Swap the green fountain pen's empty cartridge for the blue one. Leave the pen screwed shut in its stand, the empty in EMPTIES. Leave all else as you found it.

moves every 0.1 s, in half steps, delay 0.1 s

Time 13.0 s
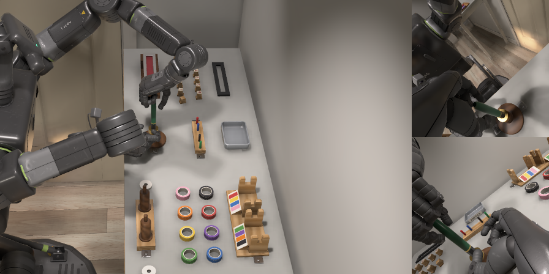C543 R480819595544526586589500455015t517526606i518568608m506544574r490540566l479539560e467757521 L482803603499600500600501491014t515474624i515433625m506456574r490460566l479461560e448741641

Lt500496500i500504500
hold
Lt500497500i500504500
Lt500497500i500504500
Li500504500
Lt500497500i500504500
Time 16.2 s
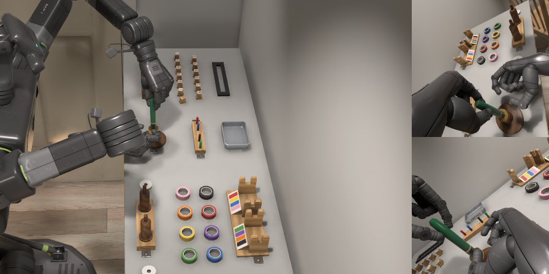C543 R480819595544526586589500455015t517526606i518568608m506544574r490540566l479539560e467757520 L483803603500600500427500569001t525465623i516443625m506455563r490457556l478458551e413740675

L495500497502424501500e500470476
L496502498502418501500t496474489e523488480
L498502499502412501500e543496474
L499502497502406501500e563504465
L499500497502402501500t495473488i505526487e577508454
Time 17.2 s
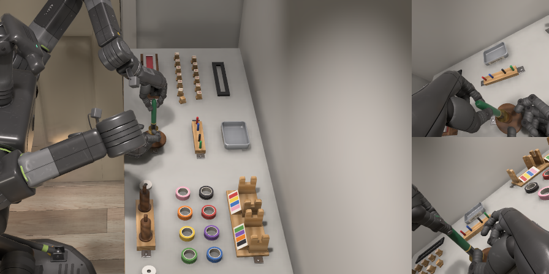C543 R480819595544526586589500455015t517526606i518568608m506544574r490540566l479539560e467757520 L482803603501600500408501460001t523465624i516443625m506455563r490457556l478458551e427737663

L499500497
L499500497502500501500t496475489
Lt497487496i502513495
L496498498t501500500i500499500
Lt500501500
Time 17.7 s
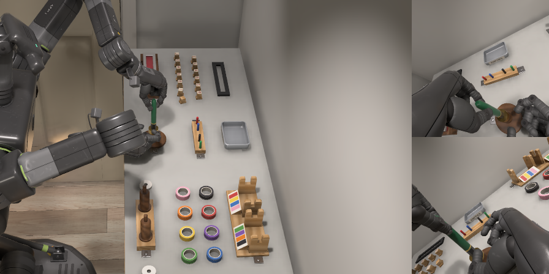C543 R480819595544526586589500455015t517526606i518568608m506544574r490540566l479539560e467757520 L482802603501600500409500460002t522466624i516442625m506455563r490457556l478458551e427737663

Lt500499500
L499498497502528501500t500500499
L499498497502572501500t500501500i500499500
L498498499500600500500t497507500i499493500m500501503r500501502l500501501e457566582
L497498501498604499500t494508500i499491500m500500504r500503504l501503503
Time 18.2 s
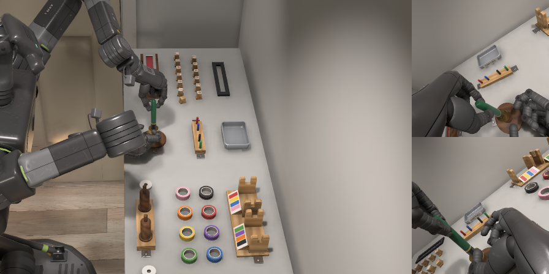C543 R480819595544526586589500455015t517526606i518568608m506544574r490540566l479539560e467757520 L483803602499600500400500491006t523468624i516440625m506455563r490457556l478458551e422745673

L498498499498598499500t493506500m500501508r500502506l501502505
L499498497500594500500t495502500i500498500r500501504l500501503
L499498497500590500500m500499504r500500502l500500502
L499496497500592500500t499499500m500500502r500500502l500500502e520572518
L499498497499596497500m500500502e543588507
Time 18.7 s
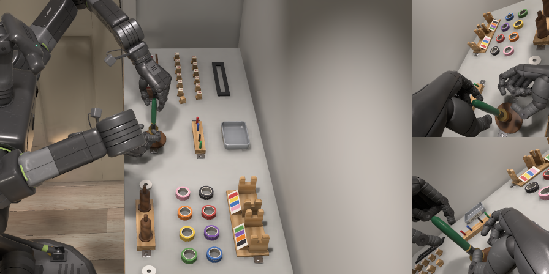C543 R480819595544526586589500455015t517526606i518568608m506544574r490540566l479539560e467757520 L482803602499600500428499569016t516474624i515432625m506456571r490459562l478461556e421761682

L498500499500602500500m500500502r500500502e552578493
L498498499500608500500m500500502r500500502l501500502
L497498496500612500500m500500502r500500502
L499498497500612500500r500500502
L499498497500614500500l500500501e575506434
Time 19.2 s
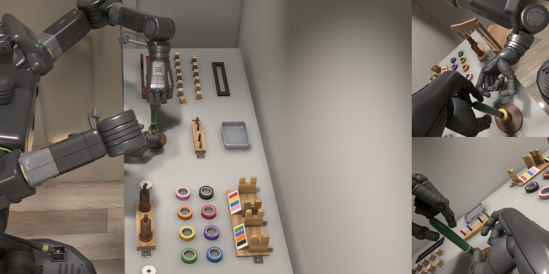C543 R480819595544526586589500454015t517526606i518568608m506544574r490540566l479539560e467757520 L482802603500600500514500599014t515474624i515433625m507456574r490459565l479461559e437774675

L499498497501612498500e569490429
L497498496501610498500
L496498498501604498500e553492430
L499500497503598499500e536456433
L499498497503592499500e515406436
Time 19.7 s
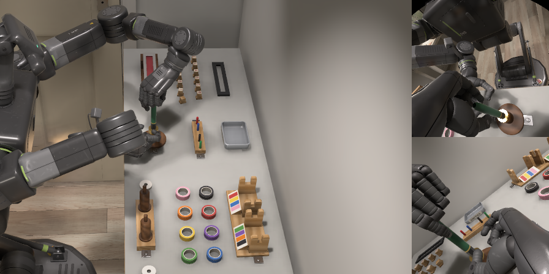C543 R480819595544526586589500454015t517526606i518568608m506544574r490540566l479539560e467757520 L482803603500600499590501543014t515474624i515433625m507456574r490459566l479461559e452770657

L497496496503584499500e498386435
L497494501501564498500e492408446
L497498501500532500500
hold
L500500500
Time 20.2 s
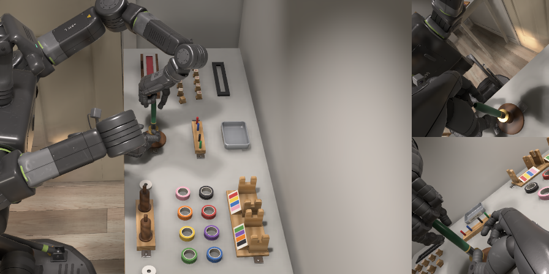C543 R480819595544526586589500455015t517526606i518568608m506544574r490540566l479539560e467757521 L482802603500600500600500491014t515474624i515433625m507456574r490459566l479461559e451752647

Lt500496500i500504500
hold
hold
Lt500497500i500504500
Lt499497500i500504500
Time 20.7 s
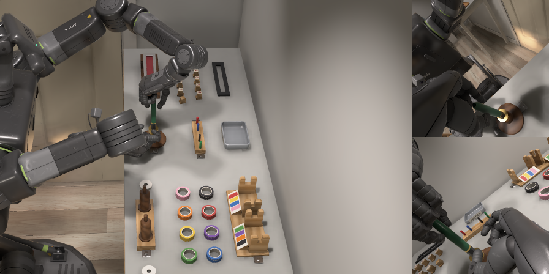C543 R480819595544526586589500455015t517526606i518568608m506544574r490540566l479539560e467757521 L482802603500600500600500491009t515470624i515436625m507456574r490459566l479461559e451752647

Li500504500
Lt500497500i501504500
Lt500501500i500501500
Lt501486496i502514495m500500499r500500499l500500499
Lt503471488i505527487m500500497r500500497l501500497
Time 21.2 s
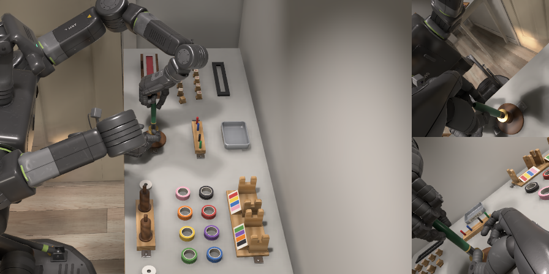C543 R480819595544526586589500455015t517526606i518568608m506544574r490540566l479539560e467757521 L482802603500600500600500491005t515468624i516440626m507456574r490459566l479461559e451752647

Lt506461479i508536478
Lt506462480i508535479m500500497r500500497
Li508536479m500500497r500500497l501499497
L497500496m500500497
L499500497500488500500m500500497r500500497
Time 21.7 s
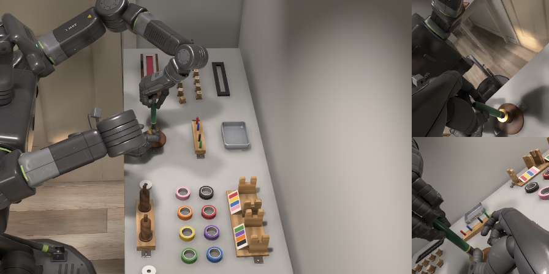C543 R480819595544526586589500455015t517526606i518568608m506544574r490540566l479539560e467757521 L482803603500600500600500491001t515465624i516442625m507456570r490460561l479461555e451752647

L499500497500464500500m500500497r500500497l500500498
L498500499501444498500e485498526
L498500499501436498500m500500497r500499497l500500498
L498500499500436500500e477498535
L498500499500436500500m500500497l500499499
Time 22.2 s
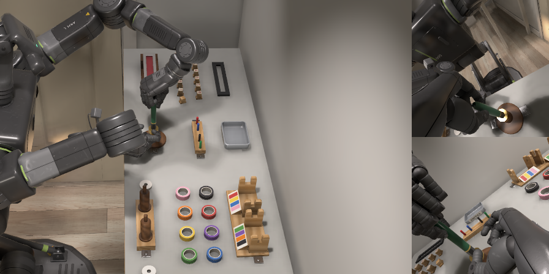C543 R480819595544526586589500455015t517526606i518568608m506544574r490540566l479539560e467757521 L482803603500600500595500530001t514465623i516442625m507456566r490459558l479460552e447752654

L498500499500428500500
L498500499500414500500m500499498r499499499e462534571
L498500499500402500500e452548583
L498500499498398499500r499499499l500499499
L498500499501396498500e428498563
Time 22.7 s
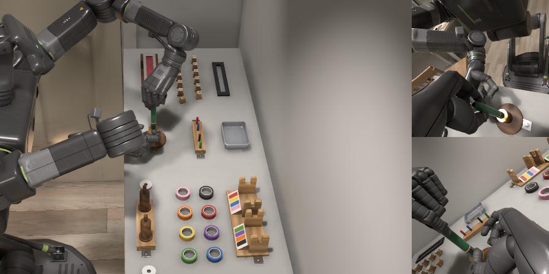C543 R480819595544526586589500455015t517526606i518568608m506544574r490540566l479539560e467757520 L482803603500600500550500587002t513465623i516442625m507455563r490458556l478459552e436758670

L497500496501396498500
L497500496500398500500e425478542
L498500499498396499500
L498500499501400498500e437456512
L497500496501408498500t509463481r500499500
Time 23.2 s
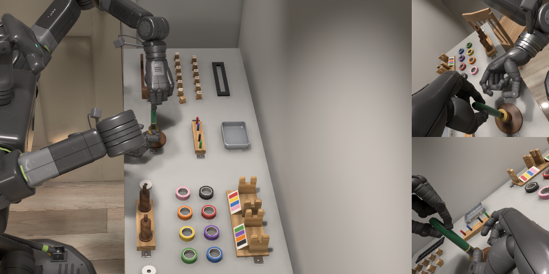C543 R480819595544526586589500455015t517526606i518568608m506544574r490540566l479539560e467757520 L482803603499600500460500592002t513465623i516442625m507455563r490458556l478458551e418751679

L497500496501414498500e459430479
L498502499500418500500e473440474
L496502498500422500500e493462477
L496502498502420501500e516486481
L498502499502414501500e540496477
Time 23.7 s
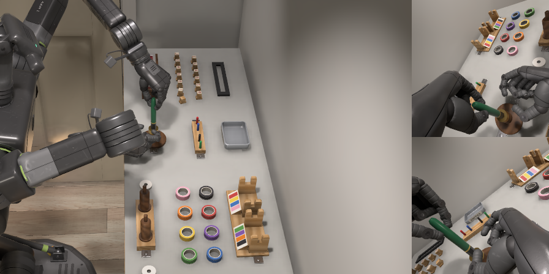C543 R480819595544526586589500455015t517526606i518568608m506544574r490540566l479539560e467757520 L482803603500600499408500540001t513465623i516442625m507455563r490457556l478458551e414739674

L498502499502406501500e557500467
L499502497502400501500
L497502496502410501500e557474436
L496500498503446499500t509463480i508536479
L496500498502480501500
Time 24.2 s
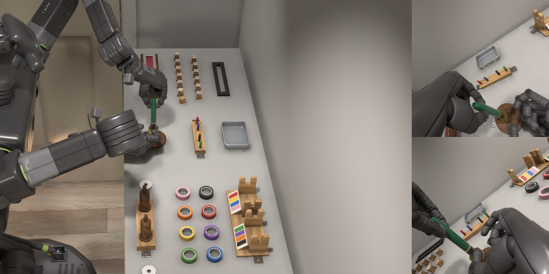C543 R480819595544526586589500454015t517526606i518568608m506544574r490540566l479539560e467757520 L483803602501600499407500463001t513465623i516442625m507455563r490457556l478458551e426736663

hold
hold
Lt506475489i505525488
L499498497502508501500t501494498i501506498
L498498499502544501500t500501500i500499500
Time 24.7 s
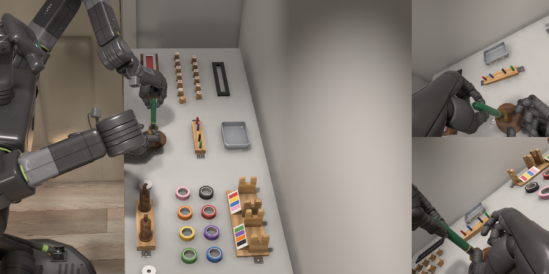C543 R480819595544526586589500455015t517526606i518568608m506544574r490540566l479539560e467757520 L483802603501600500408500460002t514465623i516442625m507455563r490457556l478458551e426736663

L496498498501582503500t500501500i500498500
L496498500499598502500t500501500i500498500e461568579
L497498501500600500500t500502500i500498500
L499498497499598497500t500507500i500494500m500500502r500501502l500501501
L500498496498594499500i499493500m500502506r500500504l501503503
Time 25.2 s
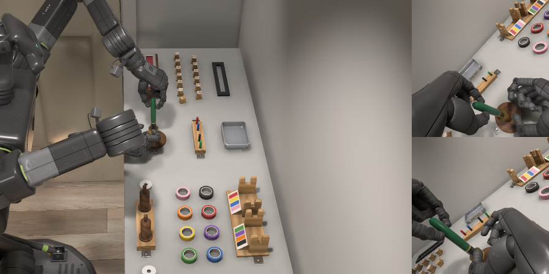C543 R480819595544526586589500455015t517526606i518568608m506544574r490540566l479539560e467757520 L482803603499600500405499532007t514468624i516438625m507455563r490457556l478458551e419752679

L499496497500594500500t501505500i499496500m500501505r500501503l501502505e515576525
L500496500500596500500m499502508r500502506e532588517
L499500502500598500500m500502504r500502505
L498500499500602500500m500501504r500500504l500499503
L497496496499606497500t500500501m500500502r500500502l500500503
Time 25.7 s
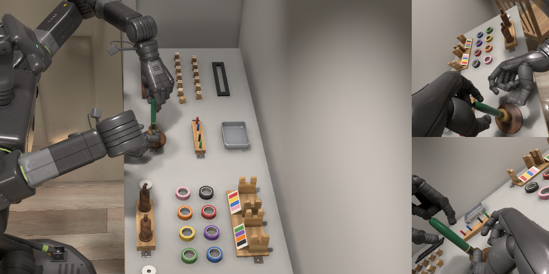C543 R480819595544526586589500454015t517526606i518568608m506544574r490540566l479539560e467757520 L483803603499600500462499593014t515474624i515432625m507458571r490460563l479461556e427768681

L498498495498608499500r500500502l500500502e567516456
L499498497500608500500l500500502
L499498497501608498500m500499501
L497500496501606498500l501500501e568496430
L497498496501606498500m500499501
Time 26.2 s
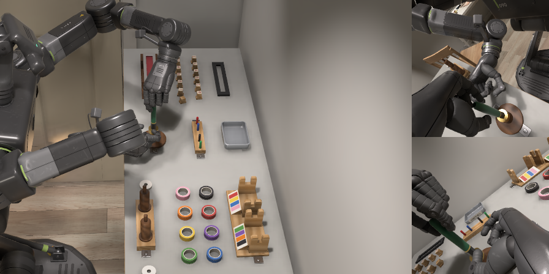C543 R480819595544526586589500454015t517526606i518568608m506544574r490540566l479539560e467757520 L483803603500600499555501583014t515474625i515432625m507457573r490459565l478460559e444771667

L498496499503602499500e555488426
L498500499502596501500e538470434
L499498497503586499500t500497500i500501500e518426438
L498498499503558499500t500494500i500504500e502428454
L498496499501526498500
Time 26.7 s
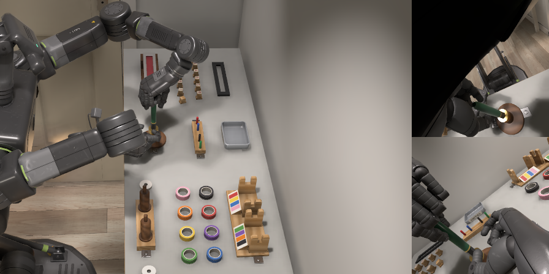C543 R480819595544526586589500455015t517526606i518568608m506544574r490540566l479539560e467757521 L483802602500600500599500514013t515473625i515433625m507457574r490459566l479460559e452759652

Lt500494500i500505500
L498500499500502500500t500495500i500505500
Lt500495500
L497500496t500499500i500505500
L497500496501468498500t501494498i501505498e491498515
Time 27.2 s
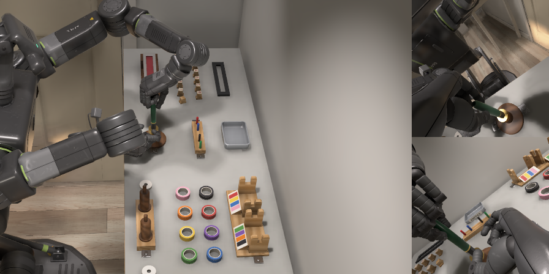C543 R480819595544526586589500455015t517526606i518568608m506544574r490540566l479539560e467757521 L482803603500600500600500507004t515466625i515438626m507457574r490459566l479460559e452759651

L498500499501424498500t501487496i502511496m500500498r500500498l500500498e471494544
L497500501500398500500t502480492i503517493m500500497r500500497
L497498501500394500500l501500497e448498568
L498498499500392500500m500500497r500500497e436490570
L497496496498392499500t504482494i503517494m500500497r500500497l501499498
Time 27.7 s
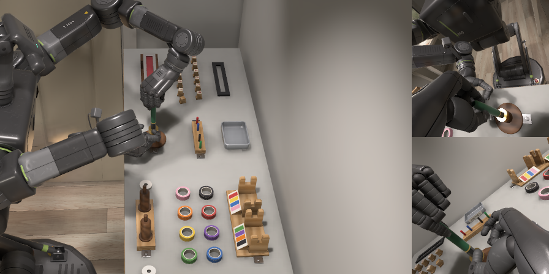C543 R480819595544526586589500455015t517526606i518568608m506544574r490540566l479539560e467757520 L482803603500600501570499571001t513464624i516440625m507456571r490460563l479460557e441757665

L497496496498392499500m500500497l500500498e423488565
L498498499498392499500m500500497r500500497l500500498
L498498499500390500500e421478545
L497498496500392500500t505481493m500500497r500499497l500499498
L497498496501398498500e433450511
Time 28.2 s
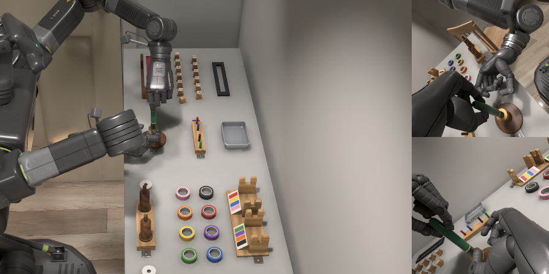C543 R480819595544526586589500455015t517526606i518568608m506544574r490540566l479539560e467757520 L482803603499600500480499598001t513465624i516440625m507456567r490460559l479460554e422752678

L497498496499406497500m500500497r500499498l500499498
L497498496501412498500e454422472
L497498496500420500500
L499498497500424500500m500499499r499499499l500499499e484444464
L498498499500424500500e504472473
